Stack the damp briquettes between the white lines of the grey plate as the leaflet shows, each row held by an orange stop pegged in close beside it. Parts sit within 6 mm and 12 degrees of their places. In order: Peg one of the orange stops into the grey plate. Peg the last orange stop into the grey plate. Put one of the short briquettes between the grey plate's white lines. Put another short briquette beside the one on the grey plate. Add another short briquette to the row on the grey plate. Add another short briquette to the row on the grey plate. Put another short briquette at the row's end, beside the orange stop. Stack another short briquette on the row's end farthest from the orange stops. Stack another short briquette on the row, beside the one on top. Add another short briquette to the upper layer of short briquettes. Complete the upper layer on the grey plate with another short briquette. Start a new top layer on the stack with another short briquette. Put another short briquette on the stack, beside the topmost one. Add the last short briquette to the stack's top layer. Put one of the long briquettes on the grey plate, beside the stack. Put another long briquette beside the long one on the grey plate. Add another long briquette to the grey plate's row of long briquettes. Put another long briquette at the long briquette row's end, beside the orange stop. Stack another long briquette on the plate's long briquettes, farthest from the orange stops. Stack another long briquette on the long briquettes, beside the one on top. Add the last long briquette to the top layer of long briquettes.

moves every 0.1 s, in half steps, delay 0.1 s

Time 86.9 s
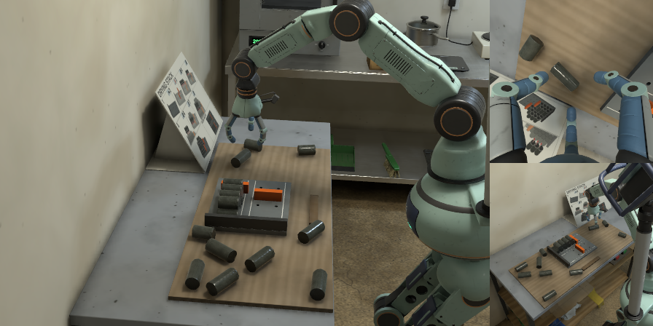C526 R511718738504598517479517404079t500452646i541524647m459524646e576615693

R521522619503506500500
R520526613503506500500
R516534588
R511536557503502500500
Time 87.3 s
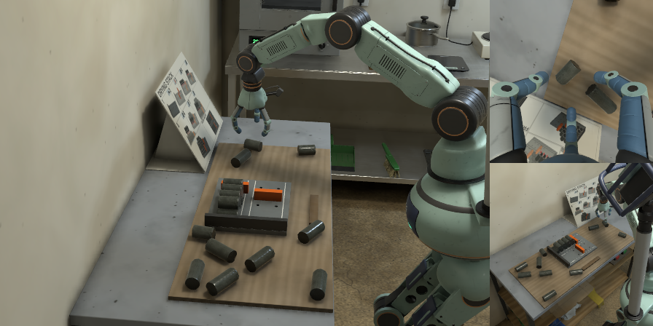C526 R515723764505598518474518405079t500452646i541524647m459524646e576625707

R503524527
hold
R500500500
hold
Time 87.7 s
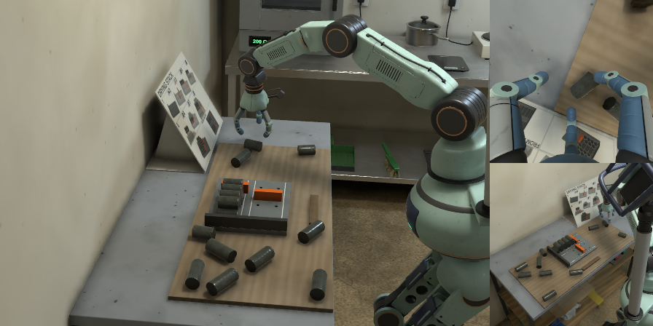C526 R517728772505598518474519405079t500452646i541524647m459524646e576631711

R500500500500502500500
R500500497500512500500
R500500494502522501500
R499500492502528501500
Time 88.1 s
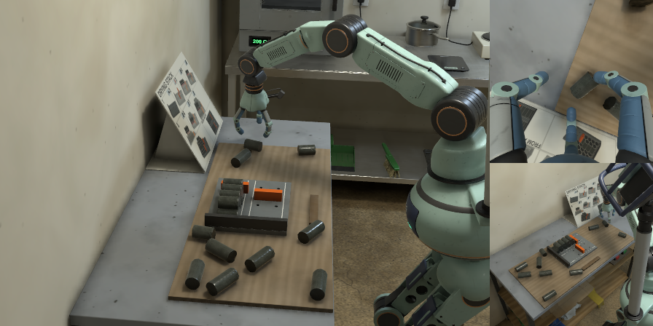C526 R517728772506598518470519407079t500452646i541524647m459524646e576631711

R501500493500530500500
R500500497498520499500
hold
hold
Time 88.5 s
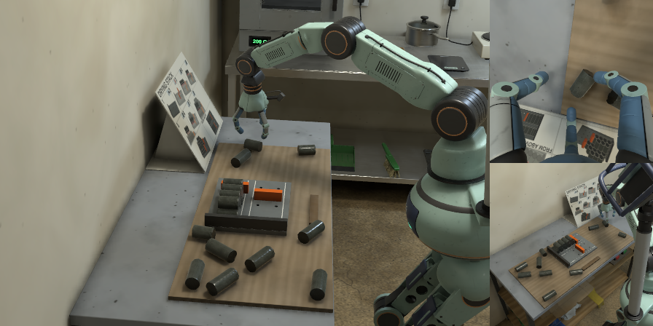C526 R517727770509598518454520413079t500452646i541524647m459524646e575633711

hold
R500514500
R502530501t500501500i499500500m501499500
R502538501t500504500i494497500m506497500
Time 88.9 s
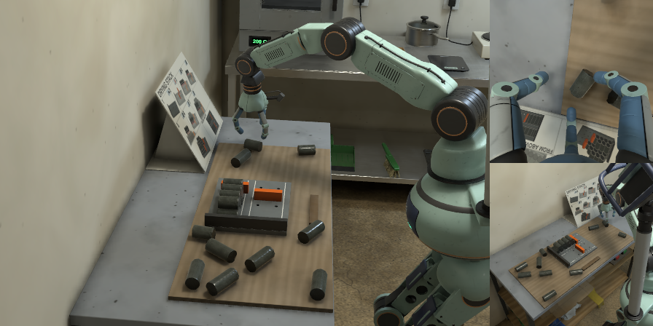C526 R517728770509598517453519414079t500452646i541524647m459524646e575634711

R500536500t500505500i496498500m504498500
R498528499502498501500t500512500i490494500m510494500
R500520500t500512500i490494500m510494500
R500512500t500511500i490494500m510494500
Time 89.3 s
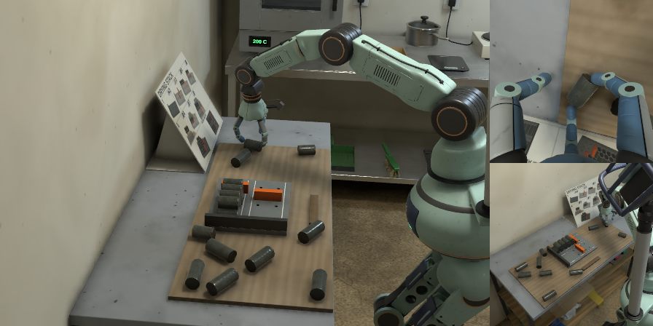C526 R517736771509598517453520414067t500459647i536521647m464521647e573637712

Rt500499499i497499499m503499499
Rt500498499i494499498m506499498
Rt500498499
hold
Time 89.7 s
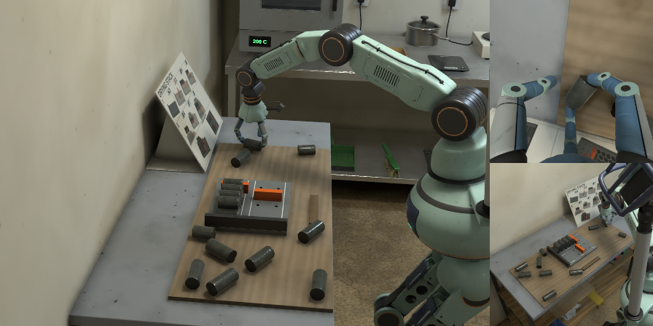C526 R517737770509598518454520414058t500465646i534517646m466517646e573638712

hold
R502484501
R501460498
R496436486
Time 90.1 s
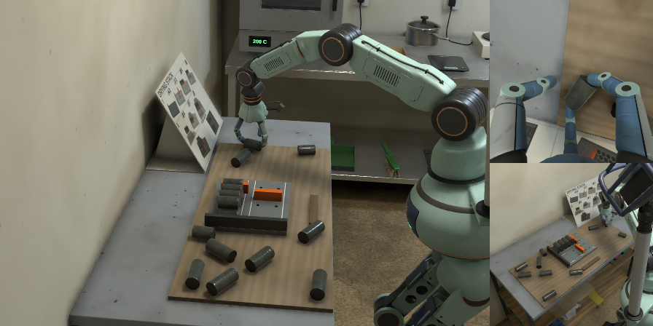C526 R517736771509598517454520414057t500465645i533517646m466517646e574637712

R493422465500498500500
R489424434498494499500
R485436407498490499500
R483450392498488499500
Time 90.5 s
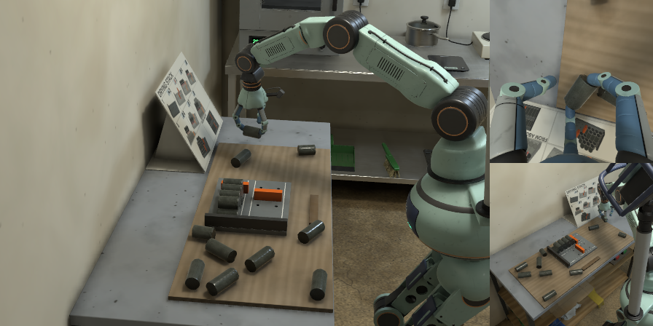C526 R516721763508598518455519413057t500465645i533517646m466517646e576625706

R481458385498488499500
R481470382497490500500
R481476382497490500500
R481480379497488500500
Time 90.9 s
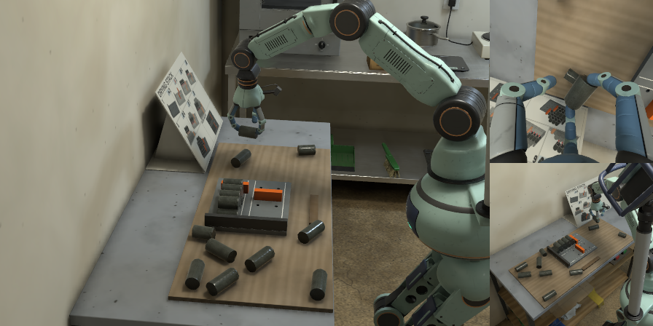C526 R512712739507598518463519409057t500465645i533517646m466517646e577613692

R481482379497488500500
R481486379497488500500
R479488378497488500500
R479492378497488500500
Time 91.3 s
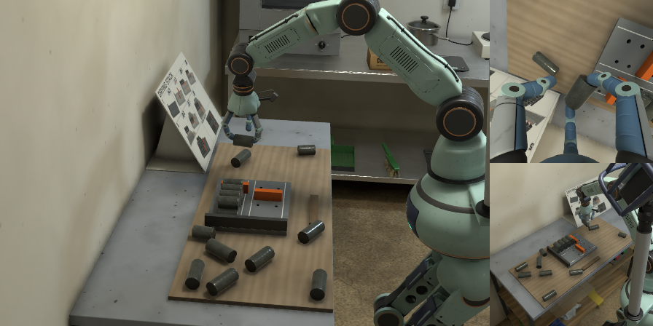C526 R508708713505598518471518406057t500465645i533517646m466517646e578607680

R479494378497488500500
R481496379497488500500
R481496379497488500500
R481500382497488500500
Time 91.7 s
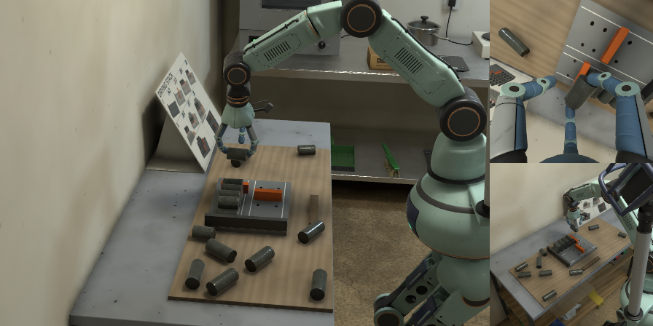C526 R503707686503599517480517404057t500465645i533517646m466517646e578605669

R481504385497488500500
R485508405497492500500
R490510430497494500500
R493508465
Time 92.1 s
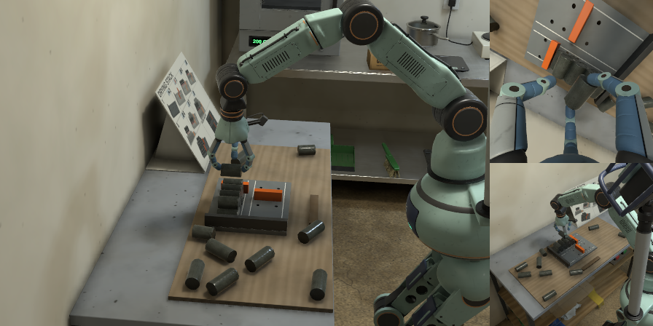C526 R499707665502599516487516402057t500465645i533517646m466517646e575607659

hold
R500500500
hold
hold
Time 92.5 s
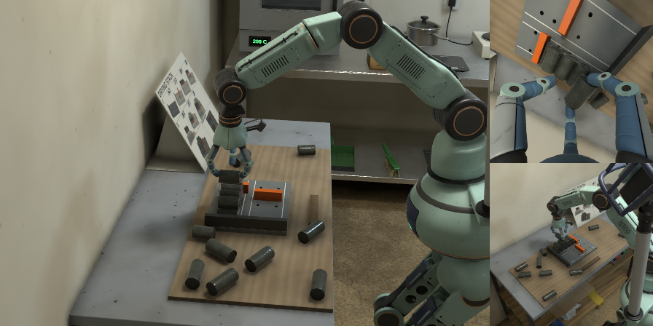C526 R498709658501599515489515402057t500465645i533517646m466517646e575609657

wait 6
R500502500
R501516498
R501534498500498500500
R501542498
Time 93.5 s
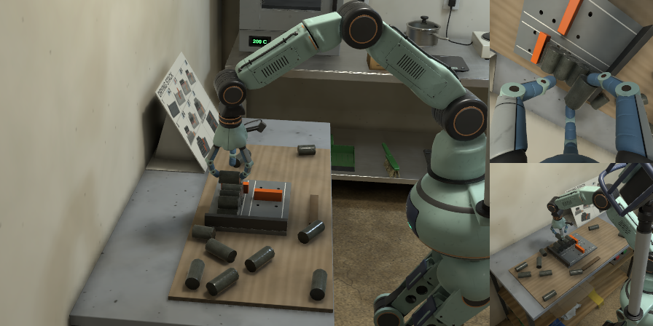C526 R498710658501599515489515402057t500465645i533517646m466517646e574609657

R501540498
R501528496
R500516494m505499499
R500508497t500497501i497501500m502501500
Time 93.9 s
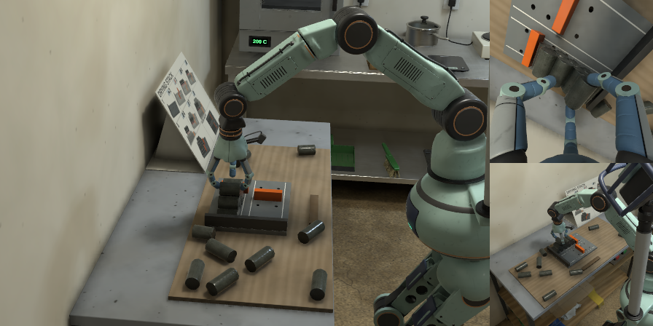C526 R498718657501599515490515402057t500465645i533517646m466517646e572612656

R500506500t500492501i503505500m497504500
Rt500489501i507507501m493507501
R500504500t500491501i508506501m493506501
Rt500495500
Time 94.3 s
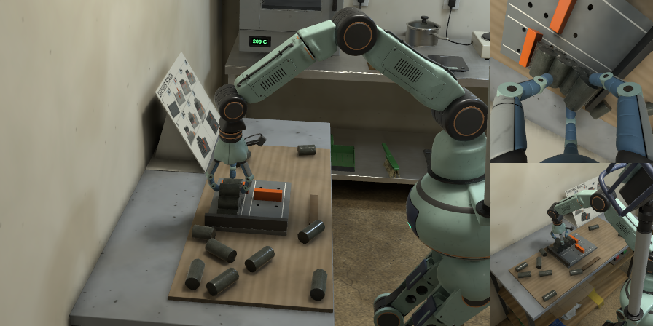C526 R498719657501599515490515402068t500458647i536521646m463520646e571613656

Ri502501500m498501500
R500496500
R500478500
R502460504t500499500
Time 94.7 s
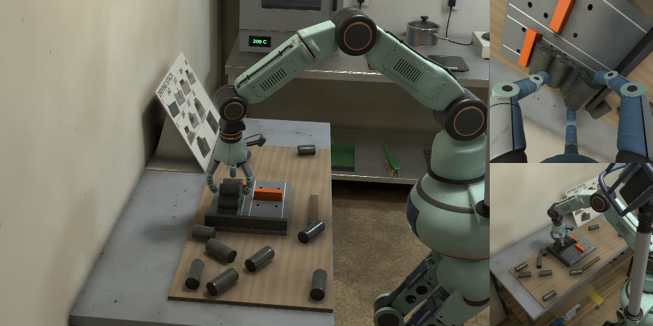C526 R498719657501599515490515402079t500453647i541524647m459524647e572613656

R516458530500498500500
R532466560500496500500
R550478589501496498500
R559490605501494498500
